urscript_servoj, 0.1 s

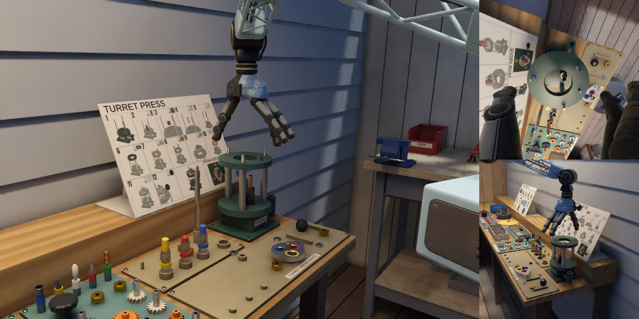R joints -26 64 -51 65 47 72 120, 913 23 269, 0 -1 -100, -79 -61 1, 152, tips 0 -94 175, 30 122 159, 0 91 178, -30 120 161. Torso joints 696. Camera -99 604 488, 85 -47 -24, -48 -88 2
servoj([-0.4454, 1.1124, -0.8966, 1.1285, 0.8187, 1.2481, 2.0996])
rq_move(0)
set_thumb([0.000, -0.094, 0.175])
set_index([0.030, 0.122, 0.159])
set_middle([0.000, 0.091, 0.178])
set_ring([-0.030, 0.120, 0.161])
set_torso([0.696])

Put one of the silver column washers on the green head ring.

set_thumb([0.000, -0.093, 0.175])
set_index([0.030, 0.125, 0.157])
set_ring([-0.030, 0.124, 0.157])
